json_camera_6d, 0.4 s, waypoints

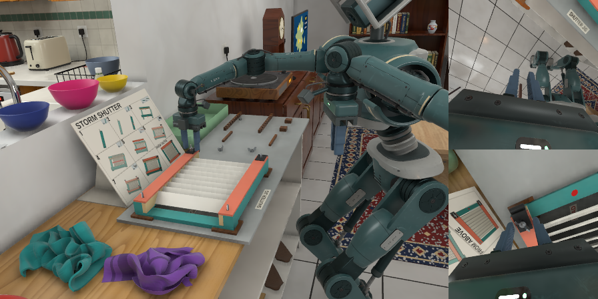R -118 -12 1400, 5 92 39, 86 16 -49, 39. L 264 -5 909, 5 92 39, -1 -39 92, 18. Base. Camera 616, -5 -92 -39
{"right": {"position": [-0.118, -0.012, 1.400], "rotation": [0.514, -0.358, 0.780, 0.856, 0.159, -0.492], "gripper": 0.039}, "left": {"position": [0.264, -0.005, 0.909], "rotation": [-0.998, 0.053, 0.015, -0.007, -0.392, 0.920], "gripper": 0.018}, "base": [0.000, 0.000, 0.000]}

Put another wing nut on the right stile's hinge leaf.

{"right": {"position": [-0.118, -0.018, 1.400], "rotation": [0.522, -0.354, 0.776, 0.852, 0.164, -0.498], "gripper": 0.043}, "left": {"position": [0.264, -0.005, 0.909], "rotation": [-0.998, 0.053, 0.015, -0.007, -0.392, 0.920], "gripper": 0.018}, "base": [0.000, 0.000, 0.000]}
